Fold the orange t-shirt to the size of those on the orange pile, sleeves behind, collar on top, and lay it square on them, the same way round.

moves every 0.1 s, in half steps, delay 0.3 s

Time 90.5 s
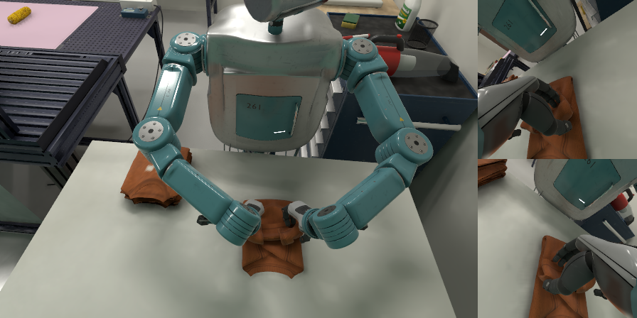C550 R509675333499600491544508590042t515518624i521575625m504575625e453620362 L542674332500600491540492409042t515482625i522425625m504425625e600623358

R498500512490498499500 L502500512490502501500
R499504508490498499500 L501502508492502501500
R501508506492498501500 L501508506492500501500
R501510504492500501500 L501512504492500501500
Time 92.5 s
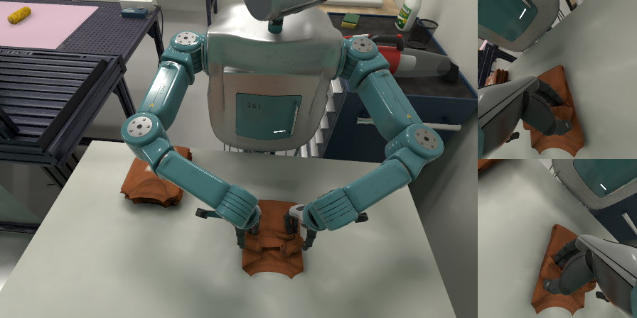C550 R508676326499594467541530586042t515518624i521575625m504575625e447618363 L543676325499595467537470412042t515482625i522424625m504425625e606621359

R500500472496500499500 L498500469496500499500
R500500470496500501500 L498502469496500501500
R499502467496500501500 L498502469496500501500
R498502469 L500502470496500499500
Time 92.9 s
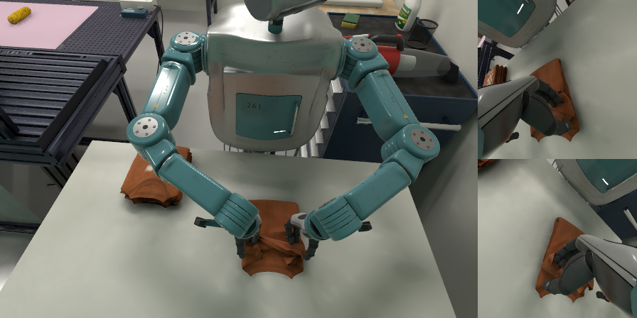C550 R507676320499594465541532585042t515518624i521575625m504575625e450618362 L543675320499594465537468413042t515482625i522424625m504425625e603620358

R498502471496500499500 L498502469496500499500
R500502474494500499500 L500502472496500499500
R500502474 L500502476496500499500
R499500478496500501500 L499502478496500499500
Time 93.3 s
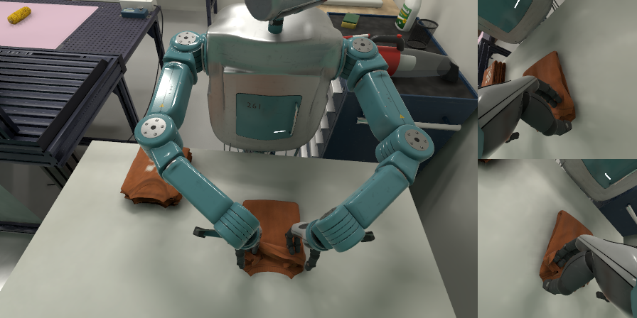C550 R507676314499593463541534585042t515518624i521575625m504575625e455617361 L543676313499593463537466414042t515482625i522424625m504425625e599620357

R501500480 L499500480496500501500
R501496482498500500500 L501496482
R500492486 L500490486498500500500
R500484488 L500484488
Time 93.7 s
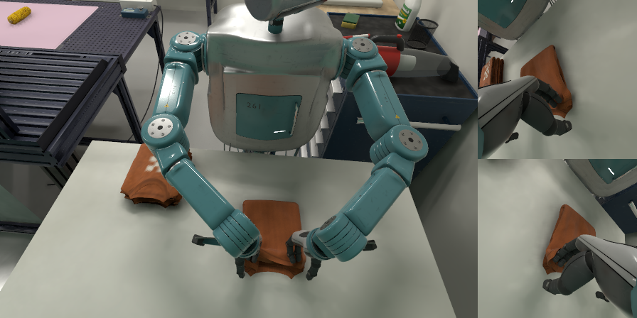C550 R507676308499592460541537584042t515518624i521575625m504575625e459617361 L543676307499592461537464415042t515482625i522424625m504425625e595619356

R500478488 L500478488
R499472490 L499474490
R499474492 L499474492e497478495
R501484496 L499482496e499484496
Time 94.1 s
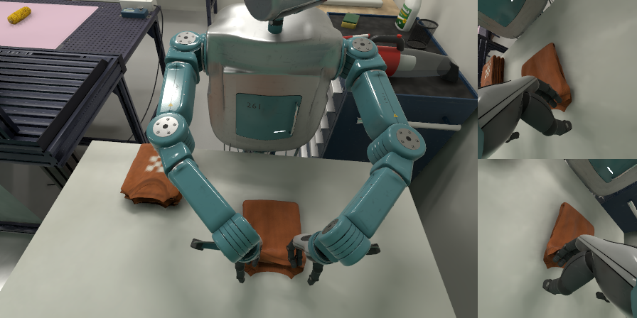C550 R507675305499591460541537583042t515518624i521575625m504575625e462615360 L543674304499591460537463415042t515482625i522424625m504425625e593618356

hold
hold
R500500500 L500500500
hold
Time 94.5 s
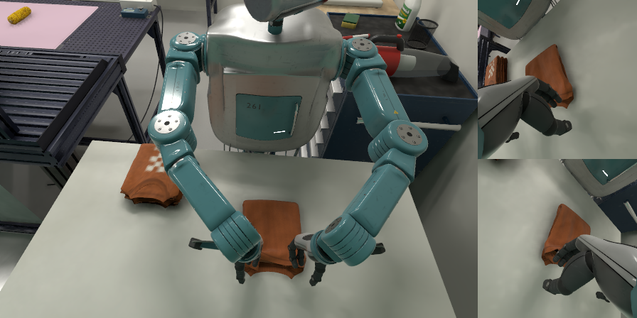C550 R507670303499591459541537583042t515518624i521575625m504575625e464613360 L543669303499591459537463415042t515482625i522424625m504425625e592614355

R502500500t500495500i500505500m500506500 L500498500500498500500
R504498503t500489500i500511500m500511500 L504496501502496502500
R505496507504500501500t500484500i500516500m500516500 L508492499502492502500
R508494511506500501500t500482500i500517500m500517500 L514490500504490503500
R514494516508500499500t500483499i500514500m500517500 L520486501505486505500
R515494520510500499500t500485499i500514499m500515500 L526482502507480507500
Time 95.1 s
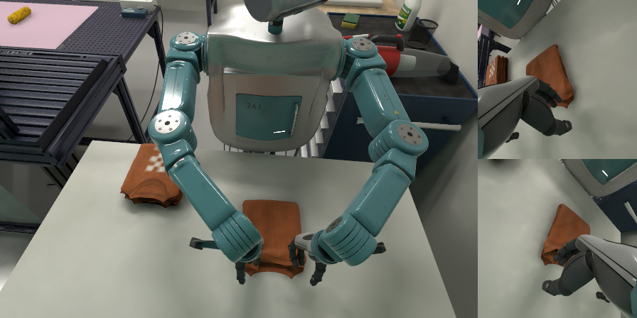C550 R508669304499591459541537583051t515514624i521580625m504581625e464613360 L543669303499592460538463415042t515482625i522424625m504425625e592614355

R517494525512500500500 L530478502509476507500
R520494529514498500500t500495499i500505499 L536476503511474508500
R522494532516498500500e518494501 L540476504513472510500
R522496530516500500500e520494501 L544476504513470510500
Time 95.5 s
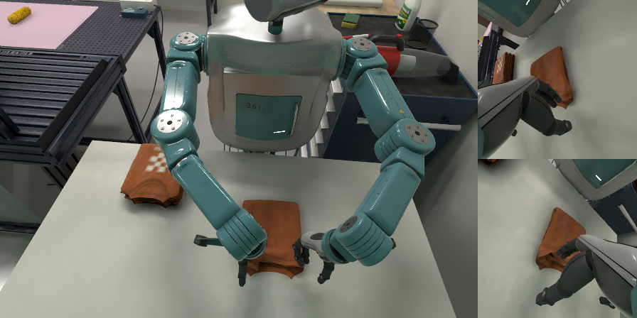C550 R510668307499594465541533585093t515493624i521601625m504602626e466612360 L547666303500593463548468419042t515482625i522424625m504425625e596614355

R520498527516500500500 L546478505513470510500
R520500529516500500500 L546478505511470510500
R518500529514500500500e516498500 L546480503511472508500
R518500527512498500500e514496502 L548482505511472506500
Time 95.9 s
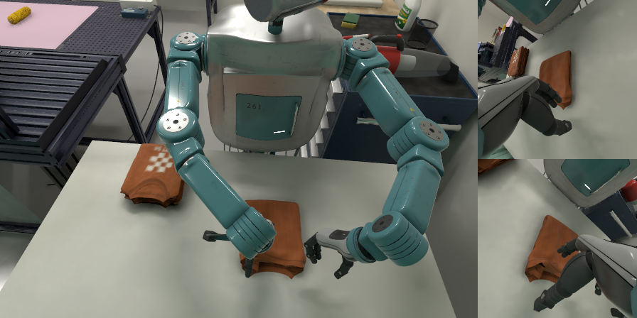C550 R514667314499597475540523589096t515488623i521606624m504606625e469612360 L555661304501596471566478428042t515482625i522424625m504425625e605614357

R517502525512500500500e512500504 L550484505511472506500
R516506527510500499500 L552486506511472506500
R516512527508500499500 L554486506512472504500
R514514526508500499500 L555486508512472502500
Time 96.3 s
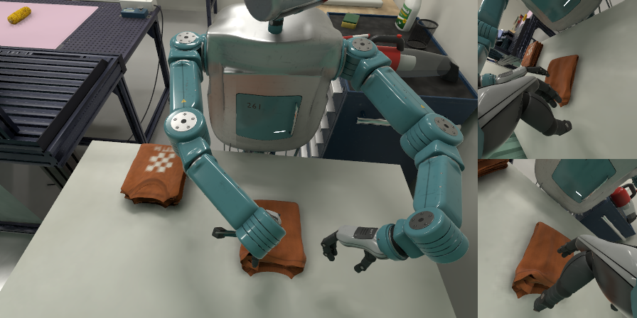C550 R518667320499599485539514591096t515488623i521606624m504606625e473612360 L565657305500598479581487442042t515482625i522424625m504425625e614613360

R515518524508500499500 L555486508512472502500e538490520
R515520524508500499500 L557488509512474504500
R513522522508500499500 L557490509512474504500
R511522520506500499500 L553492508512476502500
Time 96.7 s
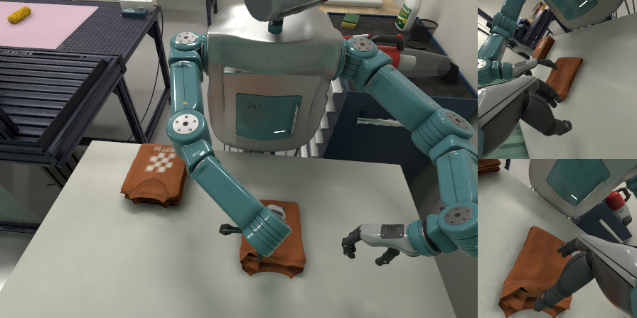C550 R521669325500600491540509591096t515488623i521606624m504606625e473614360 L575654307501599486590493457042t515482625i522424625m504425625e622613364

R510520518506500501500 L546494507510480501500
R506518513504500501500 L536496505506484501500
R505512509504500501500 L528498504504488501500
R501508506 L518498503504492501500
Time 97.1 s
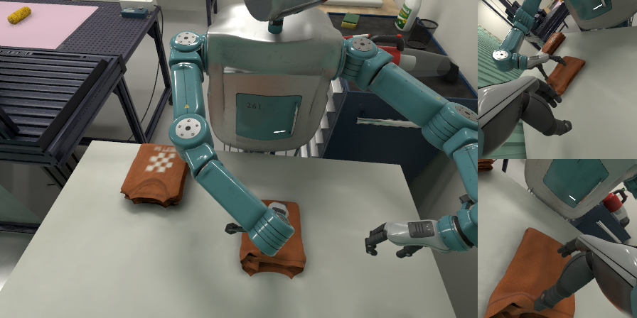C550 R524674331500600497540503592096t515488623i521606624m504606625e474617361 L588652309501600496597499477042t515482625i522424625m504425625e629612369

R501506504 L512498502
hold
hold
hold
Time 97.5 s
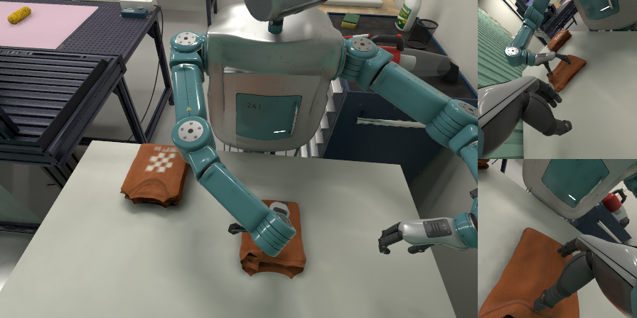C550 R525676333500600500540500592096t515488623i521606624m504606625e475619362 L594651310500600500599500486042t515482625i522424625m504425625e632612371

hold
R500502500
hold
R500504500
hold
R500504500
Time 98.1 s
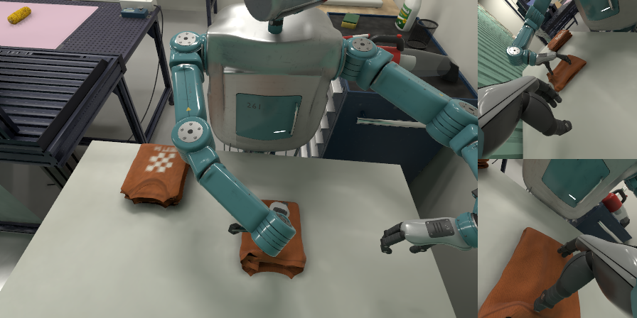C550 R526677333500600500540500592096t515488623i521606624m504606625e475620362 L595651310500600500599500487042t515482625i522424625m504425625e633612371

R500504500
R500504500
R500504500
R500504500
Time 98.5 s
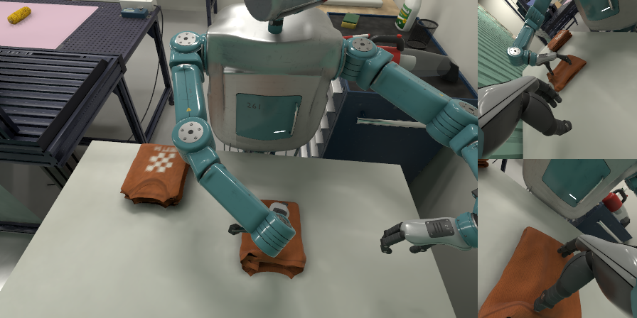C550 R526678333500600500540500592096t515488623i521606624m504606625e475620362 L595651310500600500599500487042t515482625i522424625m504425625e633612371

R500504500
hold
R500504500
R500504500
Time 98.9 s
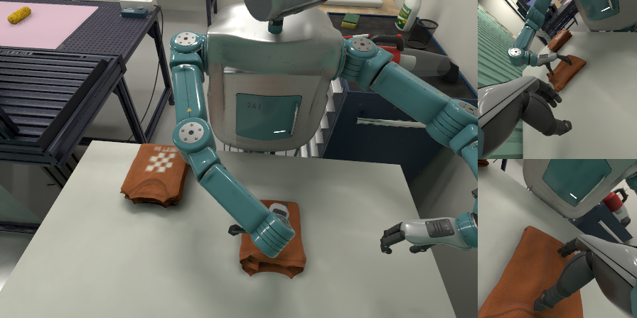C550 R525678333500600500540500592096t515488623i521606624m504606625e475620362 L595651310500600500599500487042t515482625i522424625m504425625e633612371

R500504500
R500504500
R500504500
R500504500
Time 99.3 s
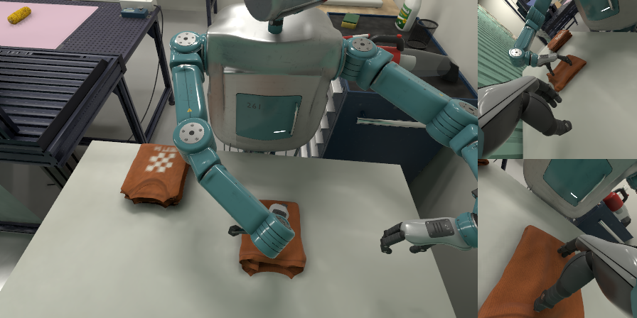C550 R525679333500600500540500592096t515488623i521606624m504606625e476621362 L595651310500600500599500487042t515482625i522424625m504425625e633612371

R500504500
R500504500
hold
hold
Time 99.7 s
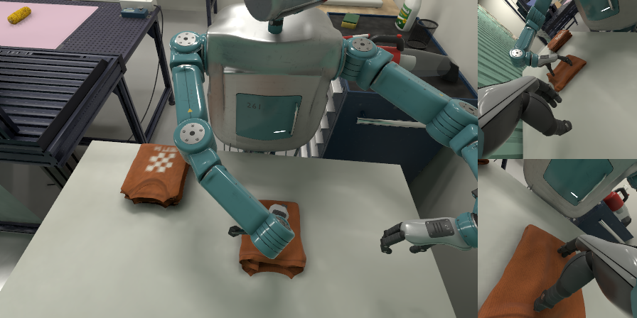C550 R525680333500600500540500592096t515488623i521606624m504606625e476621362 L595651310500600500599500487042t515482625i522424625m504425625e633612371

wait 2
R500504500
R500510500
R500512500
R500512500
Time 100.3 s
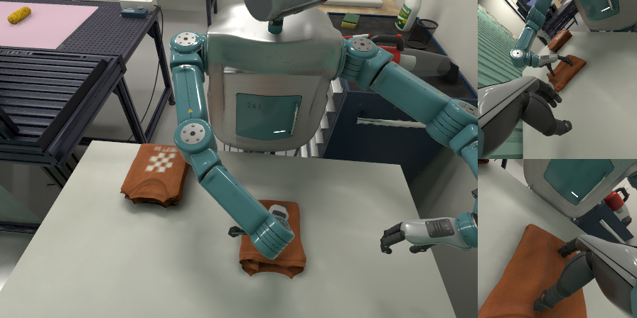C550 R525681333500600500540500592096t515488623i521606624m504606625e476621362 L595651310500600500599500487042t515482625i522424625m504425625e633612371

R500508500
hold
hold
R500504500
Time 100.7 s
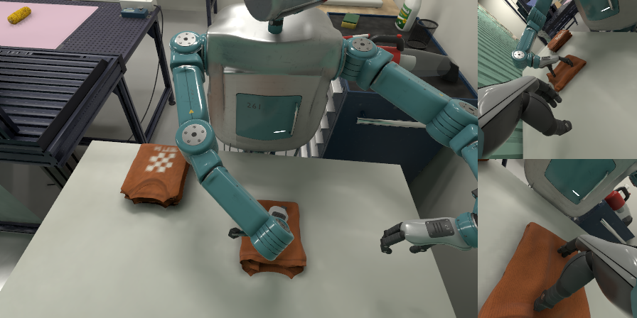C550 R526682333500600500540500592096t515488623i521606624m504606625e477622363 L595651310500600500599500487042t515482625i522424625m504425625e633612371

hold
hold
hold
R500504498
hold
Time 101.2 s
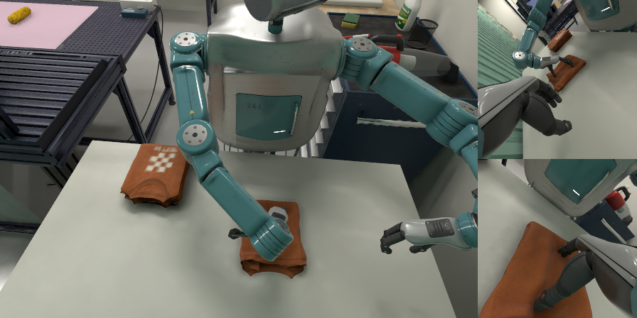C550 R526683333500600500540500592096t515488623i521606624m504606625e477623363 L595651310500600500599500487042t515482625i522424625m504425625e633612371

hold
hold
R500504500498502500500
R500504502498506500500
R498504502500514500500
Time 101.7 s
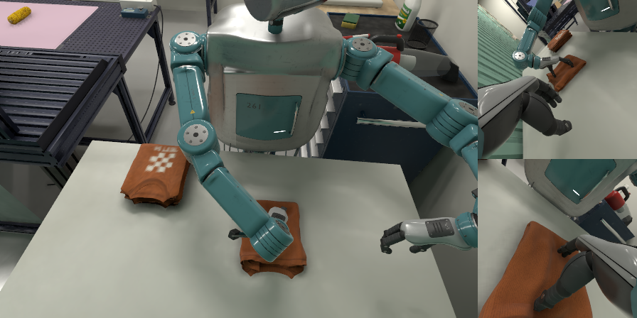C550 R526683333500600500540500592096t515488623i521606624m504607625e478623363 L595651310500600500599500487042t515482625i522424625m504425625e633612371

R498504500500522502500m500499500
R498504498498528502500
R498504498498532500500
R496504497500534500500
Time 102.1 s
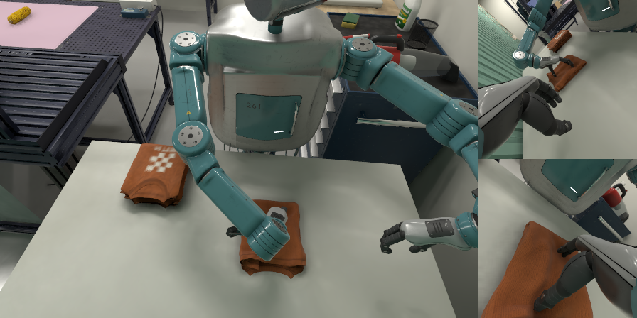C550 R525683333500600500544500590096t515488623i521606624m504607625e475623363 L595651310500600500599500487042t515482625i522424625m504425625e633612371

R496504497500536500500m499498501
R498504498498536502500
R496504497498536502500
R496504497500534500500
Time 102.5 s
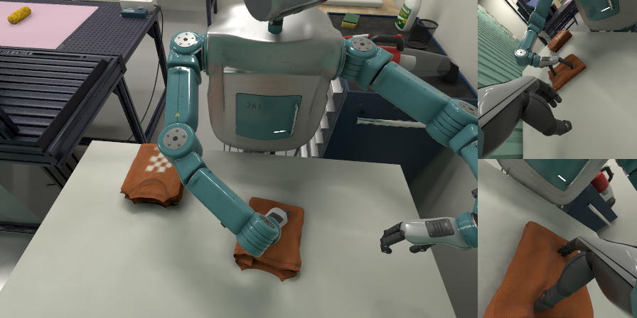C550 R525683333500600500564500576096t515488623i521606624m505607625e466625362 L595651310500600500599500487042t515482625i522424625m504425625e633612371

R496504497500534500500m498497501
R496504497500536502500
R496506497500536502500
R496506497500532500500m499497501
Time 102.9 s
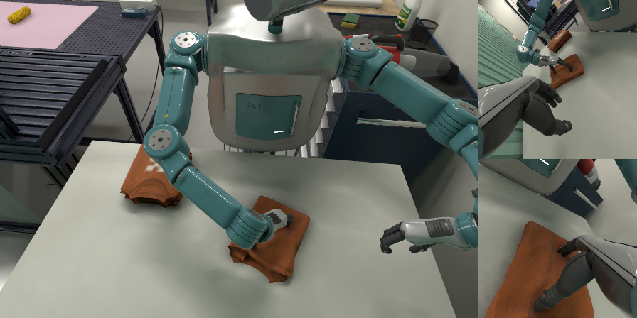C550 R524683333500600500581500558096t515488623i521606624m505607625e457627363 L595651310500600500599500487042t515482625i522424625m504425625e633612371

R496504497498530500500
R498504498498524502500
R498506500500518502500
R498506500
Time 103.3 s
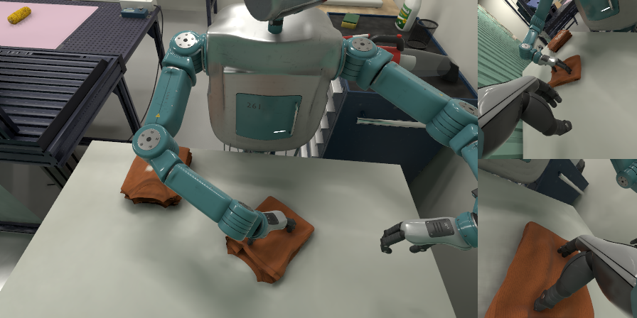C550 R524683332501600500593499538096t515488623i521606624m504607625e450629365 L595651310500600500599500487042t515482625i522424625m504425625e633612371

hold
hold
hold
R498506498499502504500m500498501
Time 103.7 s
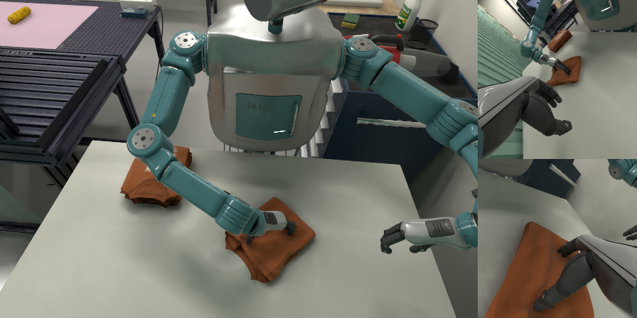C550 R524683332501600500596499528096t515488623i521606624m504606625e446629366 L595651310500600500599500487042t515482625i522424625m504425625e633612371

R496506497501506504500
R496506497501510504500t501500499
R496506497499516504500
R496506497499520504500t501500499m499497500
R496506497499524504500t500501501
R494506497500528502500
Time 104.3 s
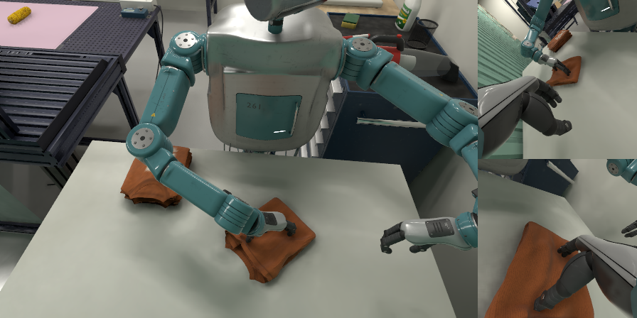C550 R524683332500600500597500525096t515488623i521606624m504607626e446629366 L595651310500600500599500487042t515482625i522424625m504425625e633612371

R494506499500534502500m499497501
R494506499500536502500t500499500
R496506499502538502500
R496506497502538502500
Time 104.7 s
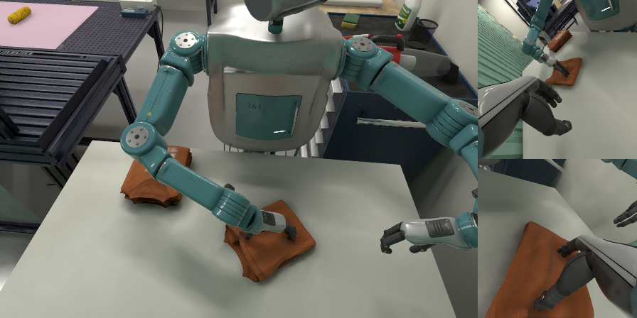C550 R523683332500600500600500506096t515489623i521606624m504606625e442629367 L595651310500600500599500487042t515482625i522424625m504425625e633612371

R496506497499538504500m499497501
R494506499499538504500
R494506499502538502500
R494506499502538502500
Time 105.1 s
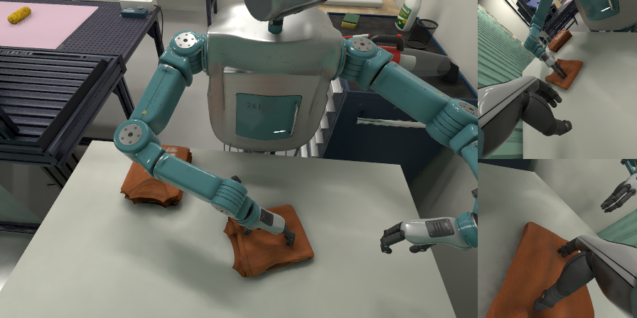C550 R523683331500600500598500480096t515488623i521606624m504606625e437629369 L595651310500600500599500487042t515482625i522424625m504425625e633612371

R494506497502538502500
R494506497500538502500
R494506499500538502500
R496506499502538502500
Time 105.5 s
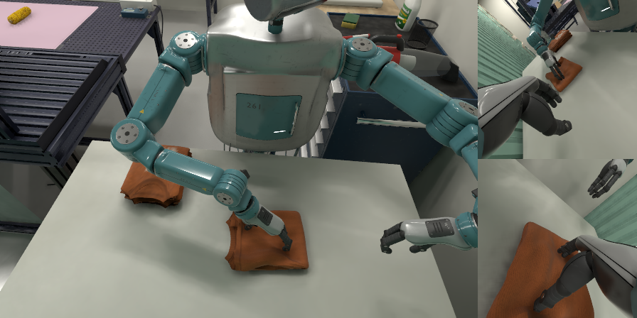C550 R522683331500600500589500455096t515487623i521606624m504606625e435629370 L595651310500600500599500487042t515482625i522424625m504425625e633612371

R496506499502538502500
R496506499502538502500
R494506497502538502500
R494506497502538502500t500501500m499498500
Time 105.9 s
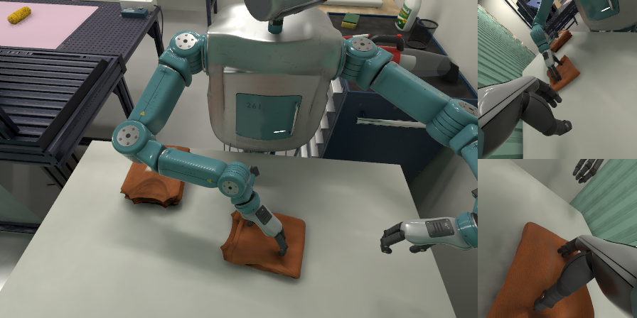C550 R521683331500600499574500433096t515487623i521606624m504606625e435632371 L595651310500600500599500487042t515482625i522424625m504425625e633612371

R496506499502538502500
R496506499502538502500
R496506499502538502500m499499501
R496506499502538502500
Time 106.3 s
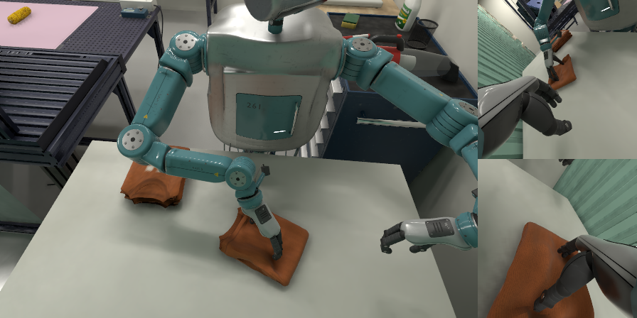C550 R521683330500600499554500416096t515488623i521606624m504605625e437635372 L595651310500600500599500487042t515482625i522424625m504425625e633612371

R496506499502538500500t501501500
R494506499502538500500
R494506499502538502500t501501500
R496506499502538502500t501502500
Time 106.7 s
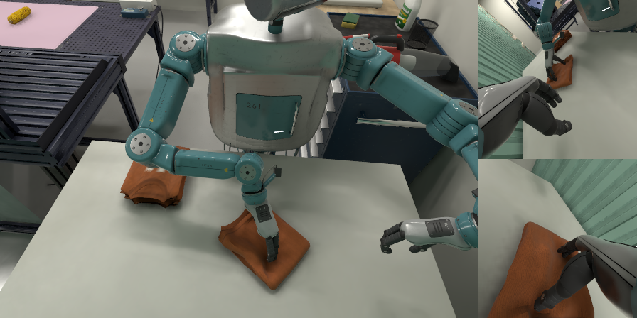C550 R520683330499600499530500405096t515488623i521606624m504606625e441638372 L595651310500600500599500487042t515482625i522424625m504425625e633612371

R496506499502538500500t501503500
R496506499502538500500
R494506499502538502500
R496506499502538500500
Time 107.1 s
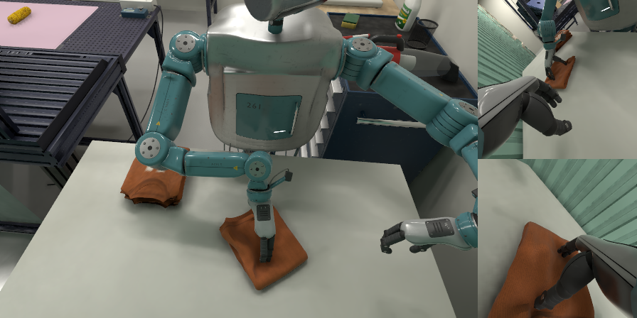C550 R520683330499600499504499400096t516490623i521606624m504607625e447641372 L595651310500600500599500487042t515482625i522424625m504425625e633612371

R496506499502538500500
R496506499502538500500
R496506499502534500500
R496506499502530500500
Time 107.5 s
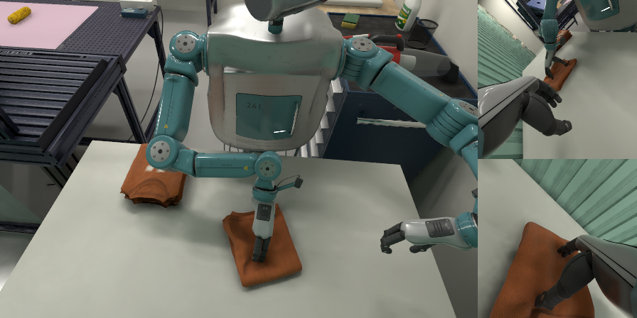C550 R519684329499600499478499402096t516492623i521606624m504607625e453643372 L595651310500600500599500487042t515482625i522424625m504425625e633612371

R496506499502524500500
R498506502502520500500
R498504502502514500500m499498500
R498504500502508500500
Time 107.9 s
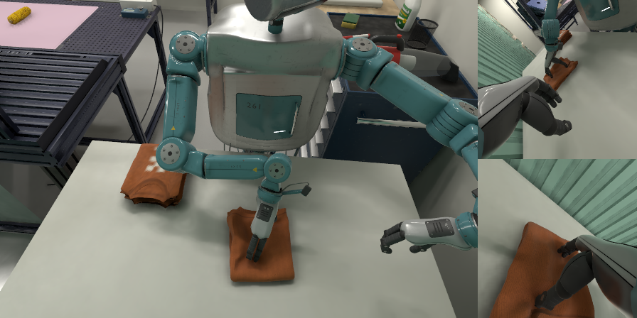C550 R519684329499600499457499410096t516492623i521606624m504606625e459645372 L595651310500600500599500487042t515482625i522424625m504425625e633612371

R498506500502504498500
hold
R500504502
hold
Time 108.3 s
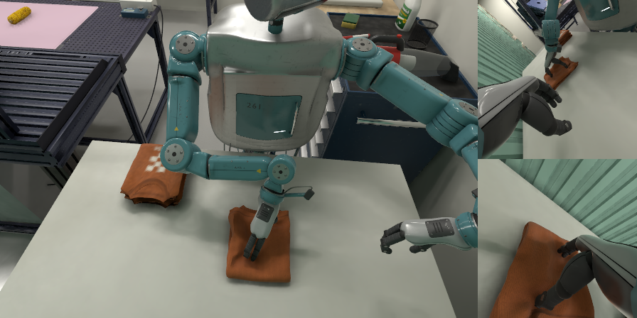C550 R518684329498600499450498414096t516492623i521606624m504606625e462646372 L595651310500600500599500487042t515482625i522424625m504425625e633612371

hold
hold
hold
Rm499499501
hold
hold
hold
hold
Rt500501500
hold
hold
Rm500498501
hold
hold
hold
hold
hold
hold
hold
Rm499498500
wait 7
L495502495498496500500
Rm500498501 L487502490498492502500
L478504483495486503500
L469506477493480503500
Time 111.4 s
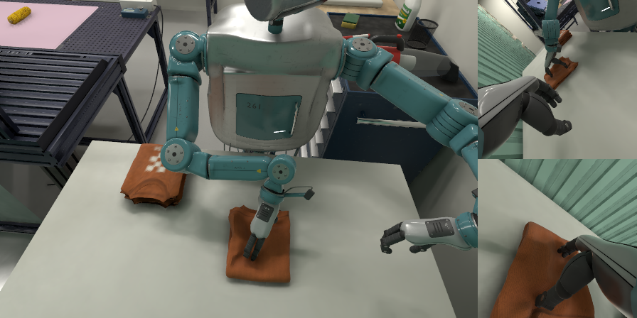C550 R518684329499600499449499414096t516492623i521606624m504606625e462646372 L595651310500600500599500487042t515482625i522424625m504425625e633612371

L462506472493474503500
L456508467491470503500
L453508465491468505500e500502500
L453508465489468504500
